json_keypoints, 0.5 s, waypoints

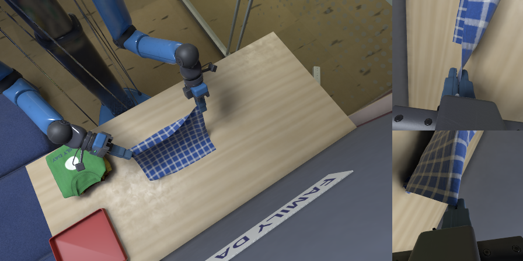R 467 -6 217, 64 57 -51, 17 54 82, 2. L 454 320 211, 48 -4 -88, -88 1 -48, 5. Base. Camera 721 128 993, -25 15 -96, 54 84 0
{"right": {"points": [389.4, -75.1, 277.6, 464.8, -12.2, 207.8, 468.5, -0.5, 225.7]}, "left": {"points": [396.5, 324.9, 316.2, 443.3, 320.2, 205.1, 465.4, 320.0, 217.2]}, "base": [0.0, 0.0, 0.000]}

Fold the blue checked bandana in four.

{"right": {"points": [361.7, -72.7, 256.3, 434.3, -11.6, 182.2, 438.7, -0.1, 198.7]}, "left": {"points": [375.1, 323.8, 293.6, 412.4, 320.7, 179.1, 432.2, 320.3, 187.6]}, "base": [0.2, 0.4, 0.000]}
